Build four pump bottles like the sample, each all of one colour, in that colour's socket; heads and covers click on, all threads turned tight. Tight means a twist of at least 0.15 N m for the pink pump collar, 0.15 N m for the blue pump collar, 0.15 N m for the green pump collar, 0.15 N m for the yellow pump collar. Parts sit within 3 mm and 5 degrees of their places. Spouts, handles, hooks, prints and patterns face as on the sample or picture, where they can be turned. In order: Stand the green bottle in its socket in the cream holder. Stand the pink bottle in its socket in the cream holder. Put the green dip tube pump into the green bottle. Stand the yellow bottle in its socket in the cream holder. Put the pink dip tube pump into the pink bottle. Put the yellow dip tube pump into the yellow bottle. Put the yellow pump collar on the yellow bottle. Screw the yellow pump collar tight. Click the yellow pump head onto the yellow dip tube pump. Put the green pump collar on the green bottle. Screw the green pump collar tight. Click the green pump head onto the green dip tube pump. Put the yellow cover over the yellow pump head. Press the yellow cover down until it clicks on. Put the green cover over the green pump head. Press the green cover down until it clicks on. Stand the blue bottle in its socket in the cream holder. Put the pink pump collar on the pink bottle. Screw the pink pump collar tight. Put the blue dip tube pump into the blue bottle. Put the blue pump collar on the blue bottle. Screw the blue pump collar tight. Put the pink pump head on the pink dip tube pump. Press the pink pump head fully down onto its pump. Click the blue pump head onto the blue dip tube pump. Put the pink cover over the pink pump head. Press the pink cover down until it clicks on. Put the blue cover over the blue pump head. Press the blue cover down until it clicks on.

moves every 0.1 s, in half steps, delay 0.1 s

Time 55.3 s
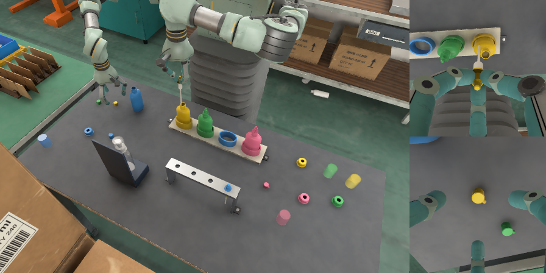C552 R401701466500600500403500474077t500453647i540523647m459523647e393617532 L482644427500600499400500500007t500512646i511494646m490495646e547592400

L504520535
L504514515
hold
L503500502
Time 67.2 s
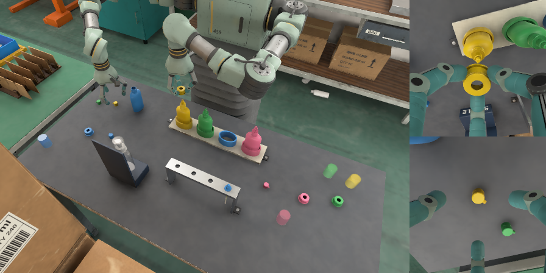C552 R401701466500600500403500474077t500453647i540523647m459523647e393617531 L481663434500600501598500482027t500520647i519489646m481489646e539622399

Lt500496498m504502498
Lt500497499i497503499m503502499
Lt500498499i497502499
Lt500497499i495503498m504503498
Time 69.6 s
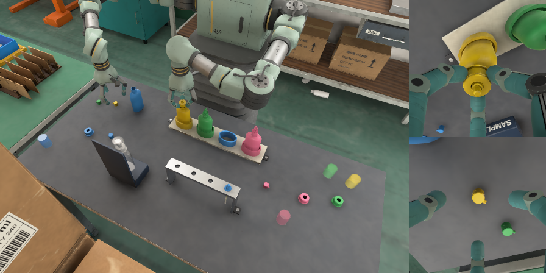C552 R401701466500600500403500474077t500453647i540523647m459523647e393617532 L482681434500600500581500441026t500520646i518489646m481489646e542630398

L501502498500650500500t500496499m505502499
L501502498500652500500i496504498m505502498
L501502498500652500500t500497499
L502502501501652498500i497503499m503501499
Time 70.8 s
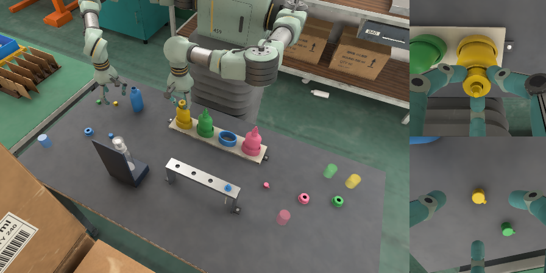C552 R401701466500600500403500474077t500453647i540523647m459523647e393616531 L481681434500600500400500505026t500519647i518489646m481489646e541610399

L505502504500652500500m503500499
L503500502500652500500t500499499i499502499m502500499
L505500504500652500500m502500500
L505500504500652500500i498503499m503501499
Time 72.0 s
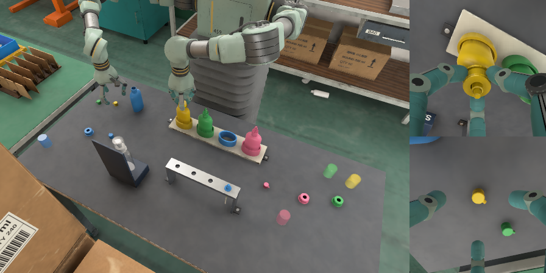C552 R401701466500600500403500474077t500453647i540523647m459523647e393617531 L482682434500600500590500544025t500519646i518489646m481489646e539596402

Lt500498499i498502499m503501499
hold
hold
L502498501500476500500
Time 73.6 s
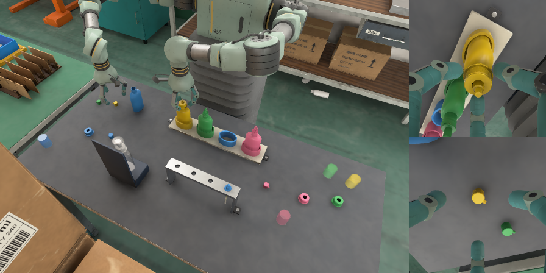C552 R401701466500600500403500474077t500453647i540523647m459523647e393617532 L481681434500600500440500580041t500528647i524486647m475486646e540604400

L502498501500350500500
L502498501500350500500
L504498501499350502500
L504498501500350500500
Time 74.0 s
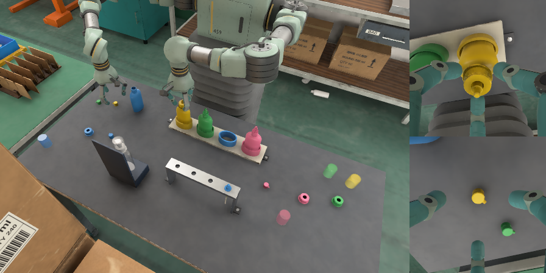C552 R401701466500600500403500474077t500453647i540523647m459523647e393617532 L481681434500600500400500503041t500528647i524486647m475486646e541609399

L503498502500350500500e501544496
L503498502500350500500
L502498501498350499500
L504498501498350499500
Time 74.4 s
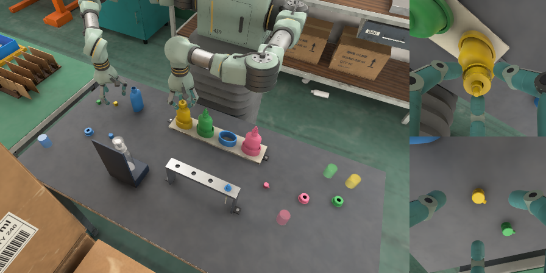C552 R401701466500600500403500474077t500453647i540523647m459523647e393616531 L481681434500600500435500424041t500528647i524486647m475486646e542616398

L503498502500350500500
L503496502500350500500
L502498501500350500500
L503498500500350500500e495554506
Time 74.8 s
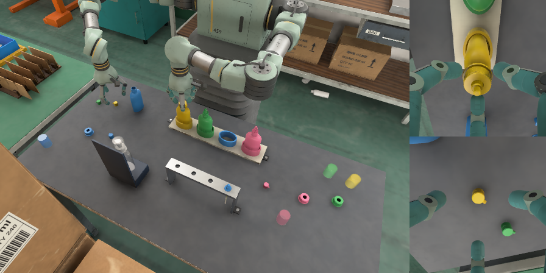C552 R401701466500600500403500474077t500453647i540523647m459523647e393616531 L481681434500600500530500405041t500528647i524486647m475486646e542625398

L503498502500354500500
L503498502500372500500
L503496502498396499500
L503498500498436499500
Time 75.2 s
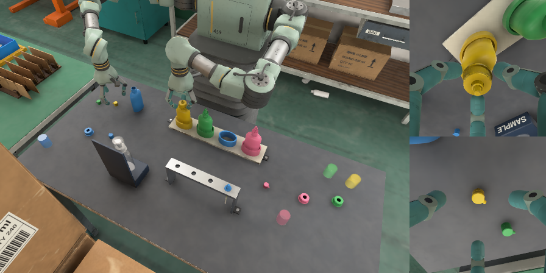C552 R401701466500600500403500474077t500453647i540523647m459523647e393617532 L481681434500600501587500451041t500528647i524486647m475486646e542632398

hold
L502498501499492502500
hold
hold
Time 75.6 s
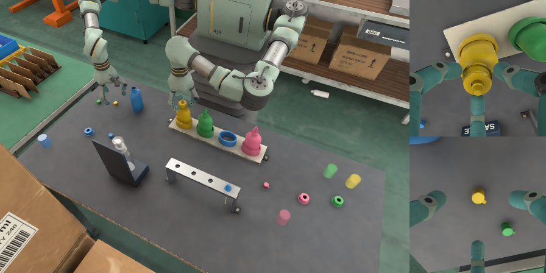C552 R401701466500600500403500474077t500453647i540523647m459523647e393617532 L481681434500600500597500477041t500528647i524486647m475486646e541634399

L503498502500494500500t500496500i497502500m503502500
L504498501500488500500t500495500i496503500m504502500
L504498501500486500500t500495500i496503500m504502500
Lt500495500i496503500m504502500
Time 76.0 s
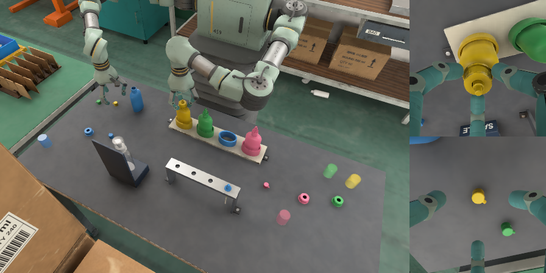C552 R401701466500600500403500474077t500453647i540523647m459523647e393617532 L481681434500600500598500480035t500525647i522487647m477487646e541634399

L503498502500512500500t500495500i496502500m504503500
L502498501500538500500t500495500i496502500m504503500
L502498501500580500500t500499500i499501500m500501500
L503498500500616500500t500495498i493505497m507503497
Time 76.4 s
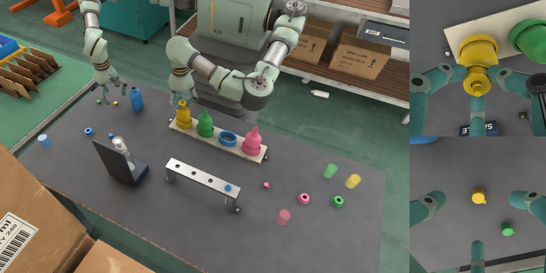C552 R401701466500600500403500474077t500453647i540523647m459523647e393617532 L481681434500600500597500476027t500521647i519489647m481489647e541634399

L504498501500640500500t500490495i487509493m513506493
L504498501500648500500t500486493i484511491m517509491
L503498502500648500500
L502498501502650501500m516508492
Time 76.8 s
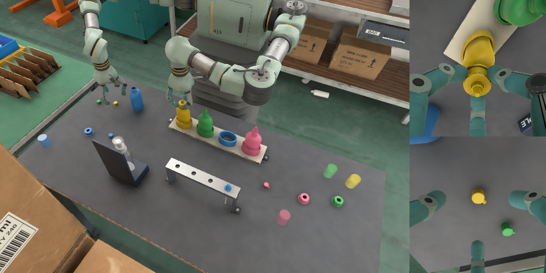C552 R401701466500600500403500474077t500453647i540523647m459523647e393617532 L481681434500600500554500416025t500520646i518489646m482490646e542626398

L502498501500650500500e497464500
L503496500500650500500
L503496502500650500500
L503498502500650500500
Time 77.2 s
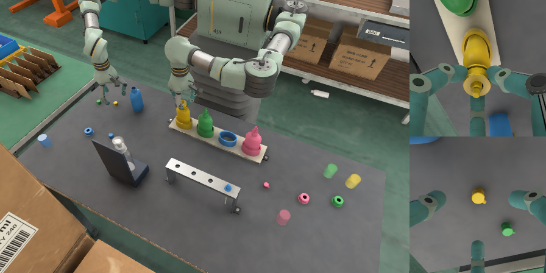C552 R401701466500600500403500474077t500453647i540523647m459523647e393617532 L481681434500600500469500405025t500519646i518489646m482489646e541619398

L503498502500650500500
L504498501500650500500
L504498501500650500500
L502498501500650500500
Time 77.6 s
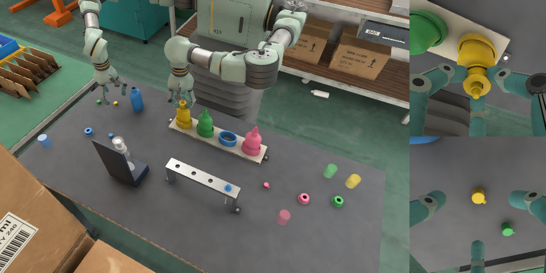C552 R401701466500600500403500474077t500453647i540523647m459523647e393617532 L481682434500600500406500465025t500519646i518489646m482489646e541611398

L502498501500650500500
L502498501501650498500
L504496501500650500500
L504496501500650500500
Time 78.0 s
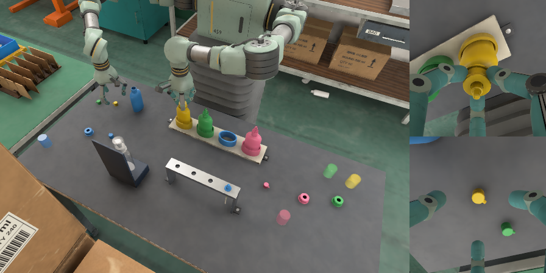C552 R401701466500600500403500474077t500453647i540523647m459523647e393617532 L481682434500600500414500552025t500519646i518489646m482489646e540605400

L504498501500650500500e495482506
L503498500500650500500
L502498501501650498500
L503498500501650498500
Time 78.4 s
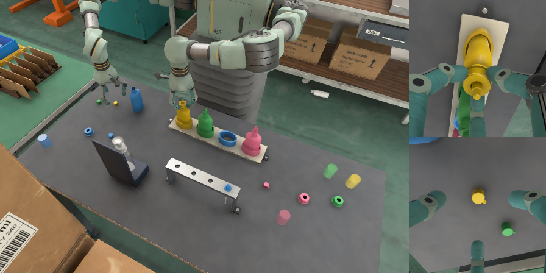C552 R401701466500600500403500474077t500453647i540523647m459523647e393617532 L481682434500600500487500599025t500519646i518489646m482489646e540601401

L502498501500650500500
L503498502500646500500
L503498502500628500500
L504496501500604500500
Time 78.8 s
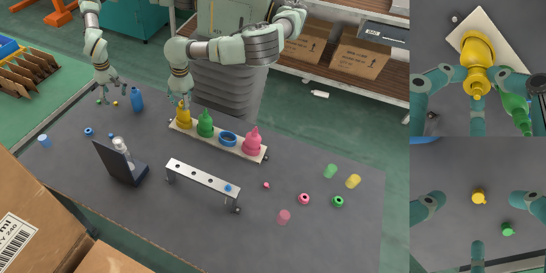C552 R401701466500600500403500474077t500453647i540523647m459523647e393617531 L481682434500600500569500573025t500519646i518489646m482489646e539597402

L504498501500566500500
hold
hold
hold
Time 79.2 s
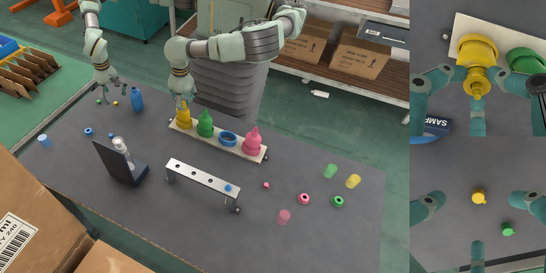C552 R401701466500600500403500474077t500453647i540523647m459523647e393617531 L481682434500600500594500533025t500519646i518489646m482489646e538595403

L502496501500500500500
hold
Lt500488495i485512491
hold
L504498501500492500500t500493497i490507495m510505496
L504498501500470500500t500498499i498501499m501501499
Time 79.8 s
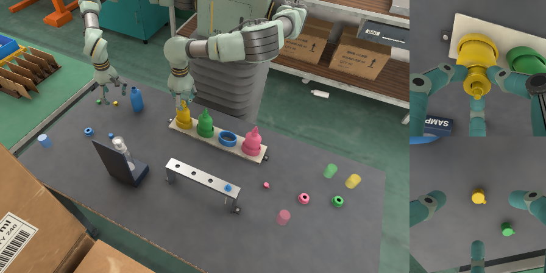C552 R401701466500600500403500474077t500453647i540523647m459523647e393617531 L481682434500600500595500532025t500520646i518490646m482489646e538595403

L504498501500440500500t500501500i501499500m499499500
L502498501499402502500t500502500i501498500m498499500
L502498501499376502500t500503500i502498500m497499500
L503498502500360500500t500506500i505497500m494498500
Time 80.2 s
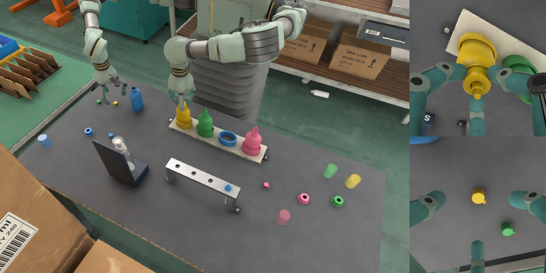C552 R401701466500600500403500474077t500453647i540523647m459523647e393617531 L481682434500600500581500559029t500521647i520489647m481488646e539596403

L504498501500356500500t500506500m495498500e505528489
L504498501500354500500m497499500
L502498501499354502500
L502498501499354502500
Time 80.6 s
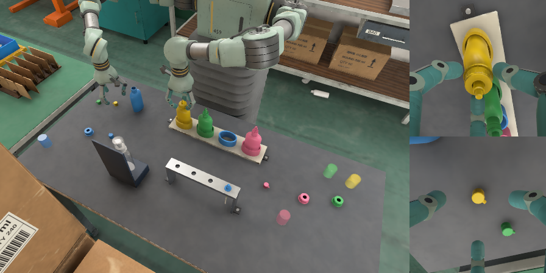C552 R401701466500600500403500474077t500453647i540523647m459523647e393617531 L481682434501600500499500600041t500528647i525486647m476486646e540601401

L503496502500354500500
L504498501500354500500
L504498501500354500500
L504498501500354500500
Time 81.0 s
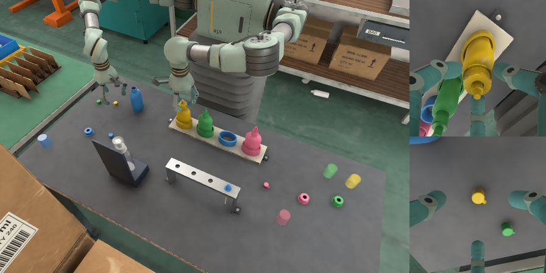C552 R401701466500600500403500474077t500453647i540523647m459523647e393617531 L481682434500600500430500571041t500528647i525486647m476486646e540604400

L502496501499354502500
L503498502500354500500e502540494
L502498501498354499500
L503498502500354500500
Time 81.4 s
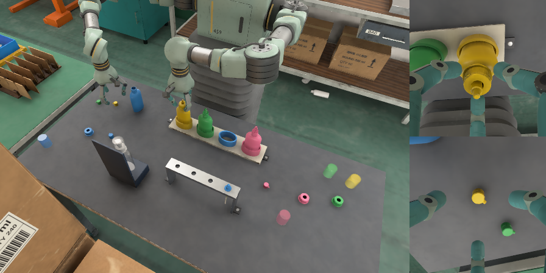C552 R401701466500600500403500474077t500453647i540523647m459523647e393617531 L481682434500600500402500481041t500529647i525486647m476486646e541611398

L502498501498354499500
L503498502500354500500
L503498502500354500500
L504498501499354502500
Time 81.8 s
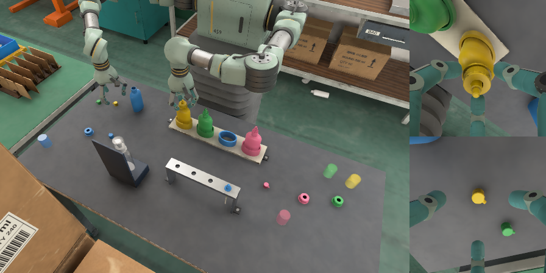C552 R401701466500600500403500474077t500453647i540523647m459523647e393617532 L481682434500600500442501418041t500529647i525486647m476486646e541616398

L504498501498354499500
L502498501500354500500e498552503
L502498501500354500500
L502498501500354500500
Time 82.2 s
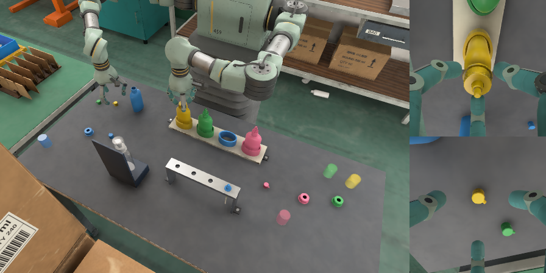C552 R401701466500600500403500474077t500453647i540523647m459523647e393617532 L481682434500600500526500403041t500529647i525486647m476486646e542623398

L503498502500362500500
L503498502500380500500
L503498502500408500500
L503496500498446499500
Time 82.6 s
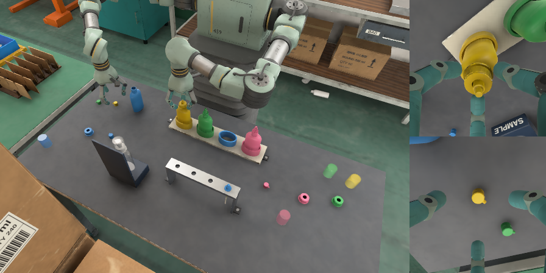C552 R401701466500600500403500474077t500453647i540523647m459523647e393616531 L481682434500600501588500453041t500529647i525486647m476486646e542631398

hold
hold
L503498502
hold
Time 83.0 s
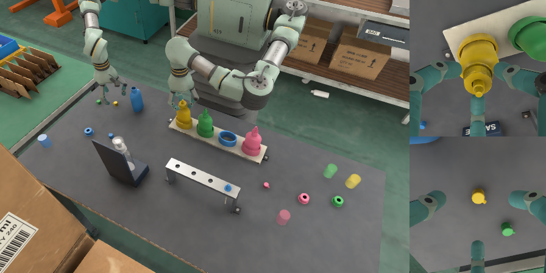C552 R401701466500600500403500474077t500453647i540523647m459523647e393616531 L481682434501600500597499476041t500529647i525486647m476486646e541633399

L503498502499498502500t500495500i495503500m504502500
L503498502499492502500
L502498501500488500500t500495500i495503500
L503498500502488501500t500495500i495503499m504502500
L503498500502496501500t500495500i495503500m504502500
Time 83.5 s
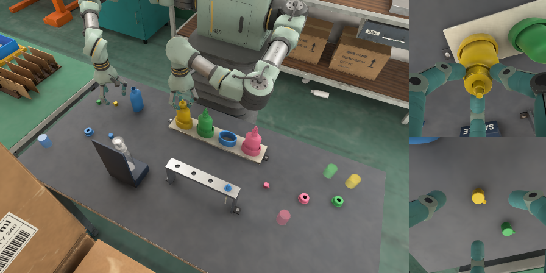C552 R401701466500600500403500474077t500453647i540523647m459523647e393616531 L481682434500600500598499479032t500524647i520488647m479488646e541634399

L504498501500518500500t500499500i499500500m504502500
L503498502500550500500t500495498i493504497m506504498
L502498501500592500500t500489495i485508492m513508493
L502498501500624500500t500487494i483510491m515509492
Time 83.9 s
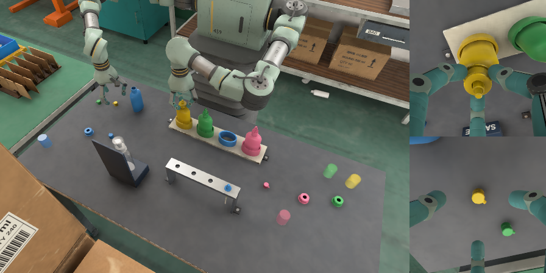C552 R401701466500600500403500474077t500453647i540523647m459523647e393616531 L481682434500600500596500471028t500522647i519489647m481489647e541633399

L503498500500642500500t500489495i486509493m514507493
L504498501500646500500t500488494i486509492m515507492
L504498501500648500500t500487494i484510491m517509491
L503496502502648501500t500485493i482511489m518510490e498460499
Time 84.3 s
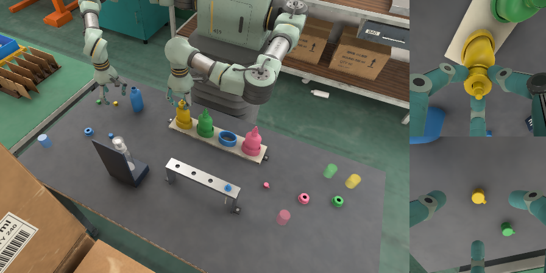C552 R401701466500600500403500474077t500453647i540523647m459523647e393616531 L481682434501600500548500412025t500520646i517490646m481489646e541625398

L502496501502648501500i481511489m519511489
L502498501502648501500
L503498500500648500500
L504498501500648500500
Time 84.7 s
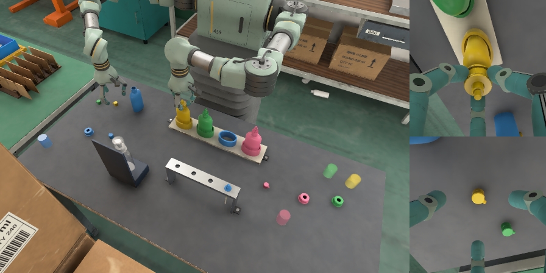C552 R401701466500600500403500474077t500453647i540523647m459523647e393617532 L481682434500600500462500407025t500520646i517490646m481490646e541618398

L503498502500648500500
L503496502500648500500
L503496502502648501500
L503498502502648501500
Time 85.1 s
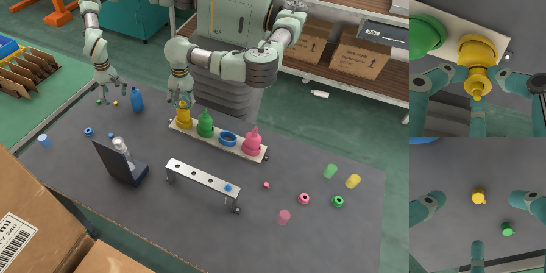C552 R401701466500600500403500474077t500453647i540523647m459523647e393617532 L481682434501600500404501471025t500520646i517490646m481490646e541610399

L503498502502648501500
L502498501500648500500e496478505
L503498500500648500500
L502498501500648500500
